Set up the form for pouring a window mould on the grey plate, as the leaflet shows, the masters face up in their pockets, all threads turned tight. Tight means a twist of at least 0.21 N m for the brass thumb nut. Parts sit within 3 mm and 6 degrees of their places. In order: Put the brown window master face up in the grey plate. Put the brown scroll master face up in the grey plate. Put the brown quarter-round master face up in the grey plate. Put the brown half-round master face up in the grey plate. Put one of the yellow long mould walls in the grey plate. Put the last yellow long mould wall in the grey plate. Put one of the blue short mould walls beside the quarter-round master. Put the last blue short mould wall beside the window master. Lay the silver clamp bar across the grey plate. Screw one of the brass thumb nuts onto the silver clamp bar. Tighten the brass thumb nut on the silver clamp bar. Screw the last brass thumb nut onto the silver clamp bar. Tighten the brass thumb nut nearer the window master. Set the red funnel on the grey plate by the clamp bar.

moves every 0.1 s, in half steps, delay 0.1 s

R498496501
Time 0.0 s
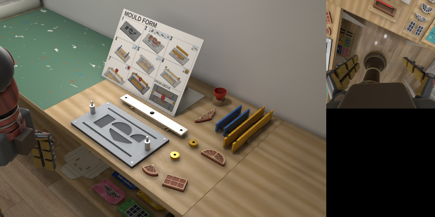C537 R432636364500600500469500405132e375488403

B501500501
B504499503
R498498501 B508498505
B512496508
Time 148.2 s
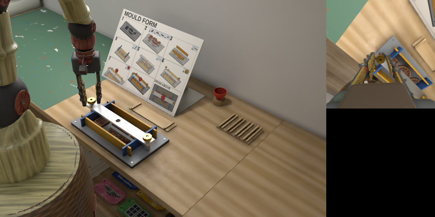C537 R435687515500600500598500519037e423528462

R499496498500390500500
R499496498500390500500
R497496499500392500500
R497498497500392500500
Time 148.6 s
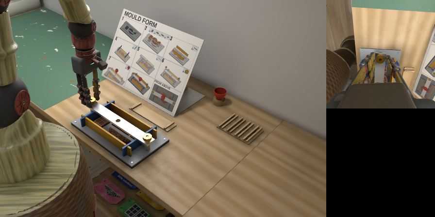C537 R435687515500600500552500585037e423528462

R497498497501390502500
R498496496501390502500
R499496498502390499500
R498496496502390499500
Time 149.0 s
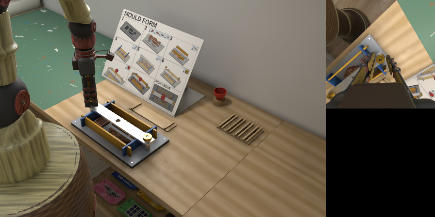C537 R435687515500600500472500596037e423529462

R497496497500392500500
R499496498500400500482
R499498498501434502500
R499498498501474502500
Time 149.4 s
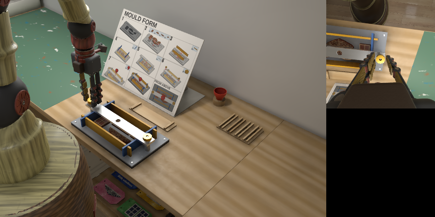C537 R435687515500600500414500551037e422528462

R499496498500494500500
hold
hold
hold
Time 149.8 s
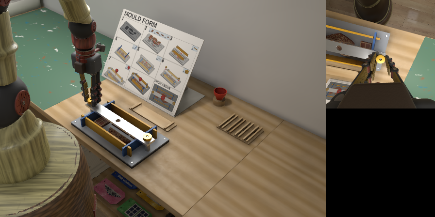C537 R435687515500600500411500545028e423528462

hold
hold
R497498497500550500500
R497498497500598500500
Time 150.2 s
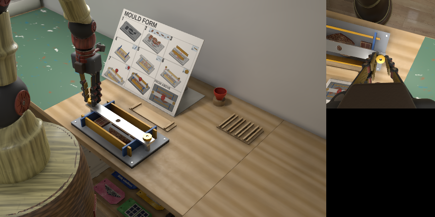C537 R435687515500600500413500549027e423528462

R497498499500616500500
R497498499499618498500
R497498499499620498500
R497498499500620500500
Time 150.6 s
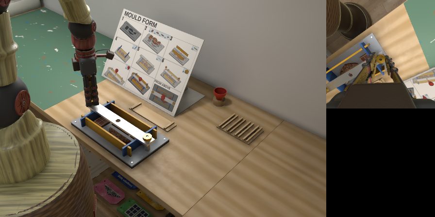C537 R435687515500600500481500598027e423528462

R497498499500620500500
R497498499500618500500
R497498499500618500500
R498498501500620500490
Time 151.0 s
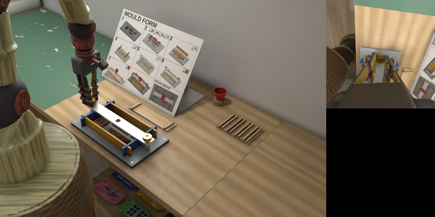C537 R435687515500600500564500577027e423528462

R500498500500620500500
R500498500500618500500
R499498498500618500500
R499498498500620500500
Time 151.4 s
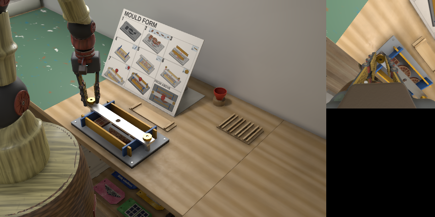C537 R435687515500600500600500498027e423528462

R499498498500620500500
R499498498500618500500
R499498498500618500500
R499498498500618500500
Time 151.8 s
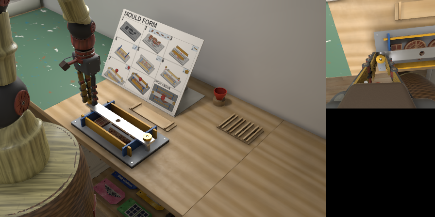C537 R435687515500600500561500421027e423528462

R499498498500618500500
R499498498500618500500
R499498498500618500500
R498498496498618501500
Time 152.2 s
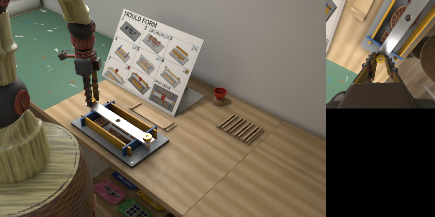C537 R435687515500600500476500403027e423528462

R498498496498618501500
R498498496497618499500
R498498496497616499500
R498498496500610500510
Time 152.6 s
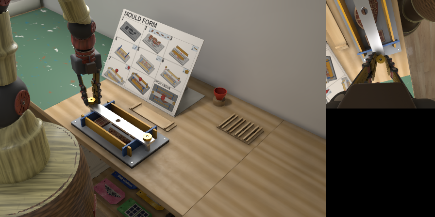C537 R435687515500600500410500457027e423528462

R497498497500572500500
R497496497498528501500
hold
hold
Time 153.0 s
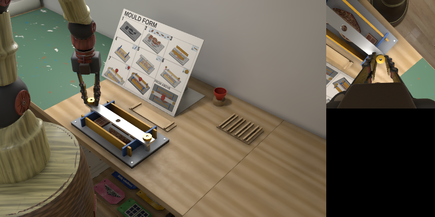C537 R435687515500600500400500500028e423528462

R499496498500500500500
hold
R499498498
hold
hold
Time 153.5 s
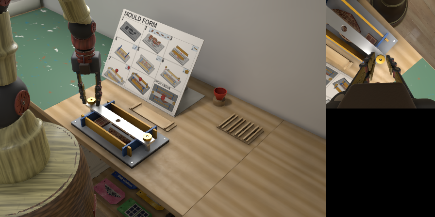C537 R435687515500600500400500500037e423529463

R499496498500450500500
R499496498500400500500
R499496498500384500500
R498498496500384500500
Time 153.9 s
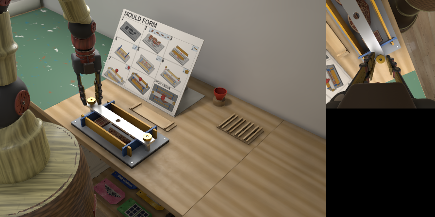C537 R435687515500600499411500454037e423529463

R498498496501382502500
R499496498501382502500
R499496498502382499500
R499496498502382499500
